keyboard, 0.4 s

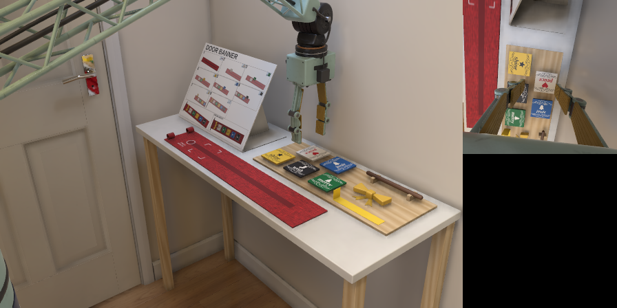R 208 600 1350, 0 100 0, 82 0 57, 86. Base. Camera 699, -2 44 90, 100 4 0

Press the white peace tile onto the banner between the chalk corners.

> d15 f41 w10
